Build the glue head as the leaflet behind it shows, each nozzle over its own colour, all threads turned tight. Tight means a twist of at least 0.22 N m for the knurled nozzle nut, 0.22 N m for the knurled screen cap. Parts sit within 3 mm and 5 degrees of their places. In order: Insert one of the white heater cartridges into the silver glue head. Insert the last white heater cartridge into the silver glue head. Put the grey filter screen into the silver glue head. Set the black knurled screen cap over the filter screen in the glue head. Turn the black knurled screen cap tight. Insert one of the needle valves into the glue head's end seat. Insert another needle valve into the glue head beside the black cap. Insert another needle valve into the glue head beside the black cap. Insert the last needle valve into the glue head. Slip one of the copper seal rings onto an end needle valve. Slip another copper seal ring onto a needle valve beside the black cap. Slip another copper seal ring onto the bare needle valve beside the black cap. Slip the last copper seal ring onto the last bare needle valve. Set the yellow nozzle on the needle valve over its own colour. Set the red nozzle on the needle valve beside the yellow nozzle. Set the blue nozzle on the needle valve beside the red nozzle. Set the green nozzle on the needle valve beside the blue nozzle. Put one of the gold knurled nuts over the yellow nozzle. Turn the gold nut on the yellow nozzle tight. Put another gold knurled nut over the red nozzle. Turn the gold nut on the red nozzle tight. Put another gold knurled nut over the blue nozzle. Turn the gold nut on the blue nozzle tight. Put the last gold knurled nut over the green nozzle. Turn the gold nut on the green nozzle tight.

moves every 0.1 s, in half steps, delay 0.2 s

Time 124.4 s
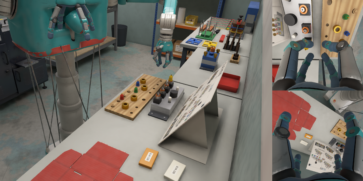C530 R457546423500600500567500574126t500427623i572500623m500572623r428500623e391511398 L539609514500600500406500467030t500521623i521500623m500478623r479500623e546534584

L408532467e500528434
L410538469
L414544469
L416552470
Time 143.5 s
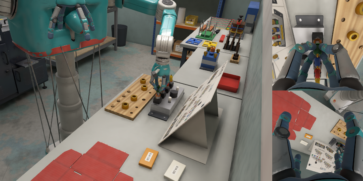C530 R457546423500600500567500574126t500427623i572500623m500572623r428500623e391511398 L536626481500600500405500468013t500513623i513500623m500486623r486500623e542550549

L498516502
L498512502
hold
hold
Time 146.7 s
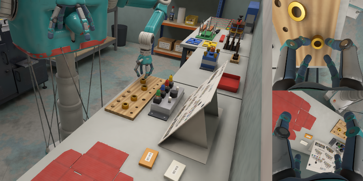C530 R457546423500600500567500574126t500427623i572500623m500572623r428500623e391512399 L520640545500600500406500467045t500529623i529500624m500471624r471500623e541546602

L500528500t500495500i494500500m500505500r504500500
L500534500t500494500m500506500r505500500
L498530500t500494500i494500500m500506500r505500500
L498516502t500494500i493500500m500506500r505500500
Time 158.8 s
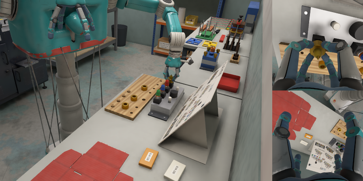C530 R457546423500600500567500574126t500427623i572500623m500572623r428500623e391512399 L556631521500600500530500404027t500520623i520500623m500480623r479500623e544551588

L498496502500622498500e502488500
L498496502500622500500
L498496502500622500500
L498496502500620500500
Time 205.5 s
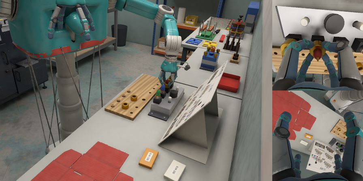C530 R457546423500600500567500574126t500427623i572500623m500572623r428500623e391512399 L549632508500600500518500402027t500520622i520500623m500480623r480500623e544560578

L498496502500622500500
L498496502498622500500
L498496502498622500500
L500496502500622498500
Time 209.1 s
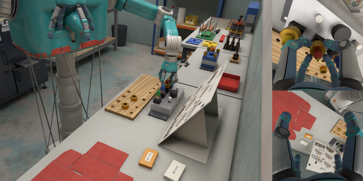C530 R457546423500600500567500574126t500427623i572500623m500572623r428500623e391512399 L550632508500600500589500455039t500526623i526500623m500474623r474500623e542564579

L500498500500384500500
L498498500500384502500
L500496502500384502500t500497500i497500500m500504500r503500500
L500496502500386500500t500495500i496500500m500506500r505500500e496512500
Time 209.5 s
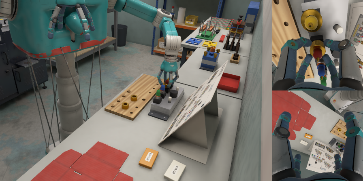C530 R457546423500600500567500574126t500427623i572500623m500572623r428500623e391512399 L550632508500600500593500537039t500526623i526500623m500474623r474500623e541568579

L498498500500390500500i496500500
L498498500500428500500t500495500i495500500m500506499r505500500
L500498502500472500500t500499500i495500500m500500499r505500500
L500498502500494500500t500497499i496500499m500506498r504500499
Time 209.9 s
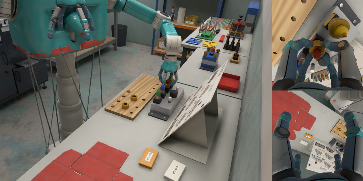C530 R457546423500600500567500574126t500427623i572500623m500572623r428500623e391512399 L549632508500600500538500593031t500522623i523500623m500478624r477500623e540570579

Lt500490496i486500494m500517493r514500494
Lt500484492i477500488m500526487r522500488
L498496502500506500500t500482490i475500485m500527484r525500485
L498496502500544500500m500526485r524500486
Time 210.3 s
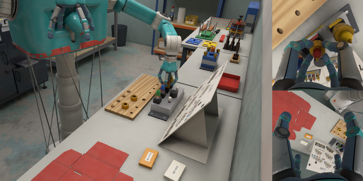C530 R457546423500600500567500574126t500427623i572500623m500572623r428500623e391512399 L550632508500600500532500595029t500521623i521500623m500479623r479500623e540571579

L498496502500586500500t500483491i476500486
L498496502500608498500
L498496502500614498500
L498496502500616500500
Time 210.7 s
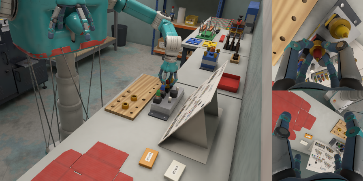C530 R457546423500600500567500574126t500427623i572500623m500572623r428500623e391512399 L549632508500600500568500573027t500520623i520500622m500480623r480500623e541568579

L498496502500616500500
L498496502500614498500
L498496502500614498500
L498496502500616500500
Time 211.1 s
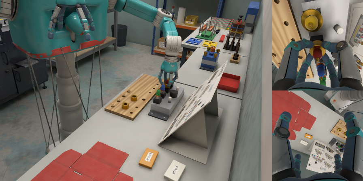C530 R457546423500600500567500574126t500427623i572500623m500572623r428500623e391512399 L549632508499600500600501497027t500520623i520500622m500480623r480500623e542565579

L498496502500616500500
L498496502500614498500
L498496502498614498500
L500496502498616500500
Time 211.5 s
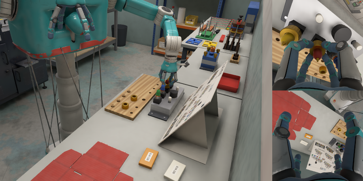C530 R457546423500600500567500574126t500427623i572500623m500572623r428500623e391512399 L549632508499600500572501430027t500520623i520500622m500480623r480500623e543562578

L500496502500616500500
L500496502500616498500
L500496502500614498500
L500496502500614500500
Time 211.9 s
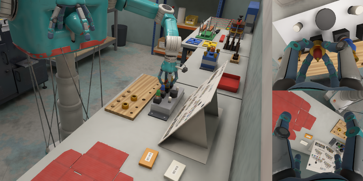C530 R457546423500600500567500574126t500427623i572500623m500572623r428500623e391512399 L549633508499600500485500401027t500520623i520500622m500480623r480500623e544559577

L500496502500616500500
L500496502498616500500
L500496502498612498500
L498496502498588498500
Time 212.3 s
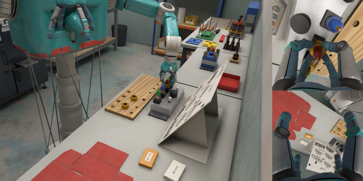C530 R457546423500600500567500574126t500427623i572500623m500572623r428500623e391512399 L549633508500600500416500446027t500520623i521500622m500480623r480500622e544557577

L498496500500562500500
L500496500500548500500
L498496500500544500500
L498496500500544500500
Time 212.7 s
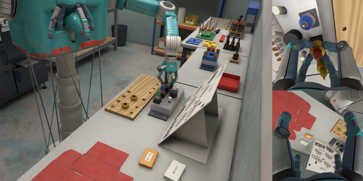C530 R457546423500600500567500574126t500427623i572500623m500572623r428500623e391512399 L549633508500600500400500498027t500520623i521500622m500480623r480500622e545556576

L498496500500544500500
L498496502500544500500
L498496502500544500500
L498496500500544500500
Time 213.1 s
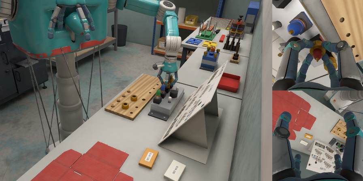C530 R457546423500600500567500574126t500427623i572500623m500572623r428500623e391512399 L549633508500600500406500534027t500520623i521500622m500480623r480500622e545555576

L498496502500542500500
L498496502500532500500m501525486
L498496502500522500500
L498496502500518500500
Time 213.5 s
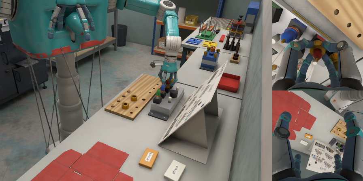C530 R457546423500600500567500574126t500427623i572500623m500572623r428500623e391512399 L550633508500600500419500558027t500520623i521500622m500480623r480500622e545554576

L498496502498516500500
L498496500500516500500
L498496500500516500500
L498496502500494500500
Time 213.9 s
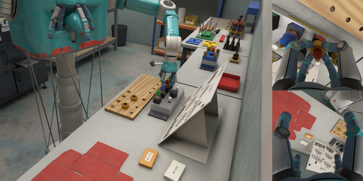C530 R457546423500600500567500574126t500427623i572500623m500572623r428500623e391512399 L550633508500600500428500570027t500520623i521500622m500480623r480500622e545554576

hold
hold
hold
hold
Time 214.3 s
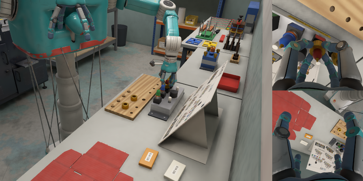C530 R457546423500600500567500574126t500427623i572500623m500572623r428500623e391512399 L550633508500600500427500568027t500520623i521500622m500480623r480500622e545554576

Lt500491496i487500494m500513494r513500494
Lt500501500i499500500m500501500r501500500
Lt500502500i501500500m500499500r499500500
L498494502t500503500i502500500m500498500r498500500
L498480500t500503500i503500500m500497500r497500500
L498462500t500499500i499500500m500501500r500500499
L498444500500494498500t500505500i505500500m500495500r494500500
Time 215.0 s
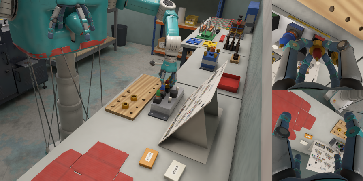C530 R457546423500600500567500574126t500427623i572500623m500572623r428500623e391512399 L549632508499600500427500569033t500523623i523500623m500477623r478500623e545554576

L494436500500486498500
L476446495500474500500m500495500
L453466491500462502500
L431490484500452500500t500501500r498500500
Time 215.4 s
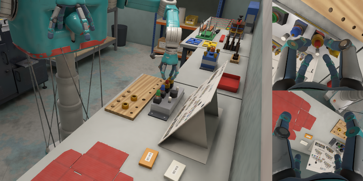C530 R457546423500600500567500574126t500427623i572500623m500572623r428500623e391512399 L549621507501600500422501563041t500527623i527500623m500473623r473500623e546549577

L417508478500446500500i501500500
L409522477500442500500
L411530477500440500500
L413540479500440500500
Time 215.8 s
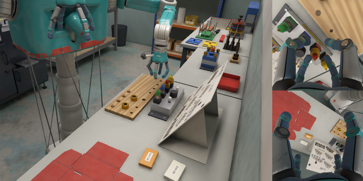C530 R457546423500600500567500574126t500427623i572500623m500572623r428500623e391512399 L531621503500600500404500526044t500529623i529500623m500471623r471500623e546551572

L417546480498442502500
L425552482498448502500
L439554485500456500500
L459548490500468500500
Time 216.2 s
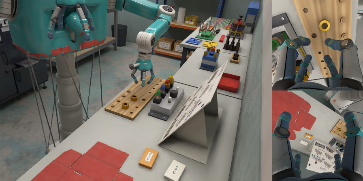C530 R457546423500600500567500574126t500427623i572500623m500572623r428500623e391512399 L513631498500600500401500485044t500529623i529500623m500471623r471500623e542562563

L478538495500478500500
L490522499
hold
hold
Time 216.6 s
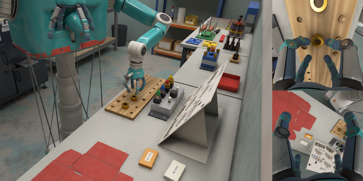C530 R457546423500600500567500574126t500427623i572500623m500572623r428500623e391512399 L507640497500600500405500468044t500529623i529500623m500471623r471500623e539570560

hold
L500514502
L502530500500498500500t500497500i496500500m500505500r503500500
L500536500t500496500i495500500m500506500r504500500
L500530500t500496500r504500500
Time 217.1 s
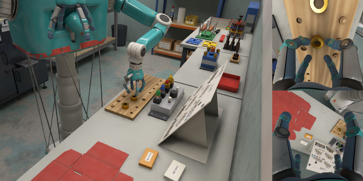C530 R457546423500600500567500574126t500427623i572500623m500572623r428500623e391512399 L507641497500600500405500468044t500529623i529500623m500471623r471500623e539570560

L498516500t500496500i495500500m500506499r504500500
L500504502t500496500i495500500m500506499r504500500
Lt500496500i495500500m500506500r504500500
Lt500500501i495500500m500501500r504500500
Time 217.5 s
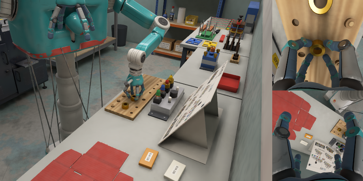C530 R457546423500600500567500574126t500427623i572500623m500572623r428500623e391512399 L508648496500600500405500468033t500524623i524500623m500478623r475500623e537574559

Lt500501500i500500499m500499500r504500500
Lt500498499i498500499m500503499r501500500
L498496502500492500500t500492497i490500496m500511496r507500497
L500488500498454500500t500488495i483500493m500518492r515500493
L504476500498410500500m500516493
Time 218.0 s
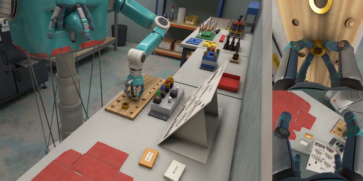C530 R457546423500600500567500574126t500427623i572500623m500572623r428500623e391512399 L508648497500600500405500468032t500524623i522500623m500479623r478500623e537573560

L512464499500388500500t500490496i485500494r514500494
L520456501500386500500t500489495i484500492m500517492r515500493
L530448498500386500500t500488495i482500491m500519491r517500492
L538444498500386502500t500486494i480500490m500520490r519500491
